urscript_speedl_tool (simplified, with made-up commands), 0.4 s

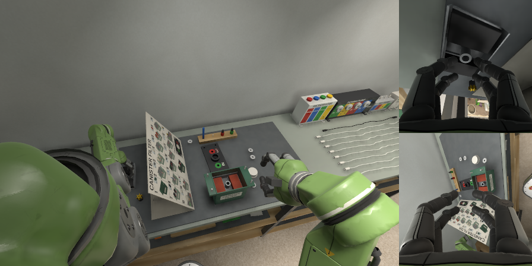R 194 427 244, -1 77 64, -7 64 -77, 25, tips 18 -20 147, 18 20 146, -18 20 147, -18 -20 147. L -366 779 422, 15 96 -25, 86 0 52, 30, tips 18 23 147, 18 -23 147, -18 -23 147, -18 22 147. Base. Camera 1639, 0 74 67, 100 0 0

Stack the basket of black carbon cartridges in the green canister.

right: speedl(in_tool([0.000, 0.000, 0.000, 0.00, 0.00, 0.00]), a=5)
right: rq_move(205)
right: set_thumb([0.000, 0.000, 0.000])
right: set_index([0.000, 0.000, 0.000])
right: set_middle([0.000, 0.000, 0.000])
right: set_ring([0.000, 0.000, 0.000])
left: speedl(in_tool([0.010, 0.000, 0.032, 0.00, 0.00, 0.00]), a=5)
left: rq_move(195)
left: set_thumb([0.000, 0.000, 0.000])
left: set_index([0.000, 0.000, 0.000])
left: set_middle([0.000, 0.000, 0.000])
left: set_ring([0.000, 0.000, 0.000])
set_base([0.000, 0.000, 0.000])
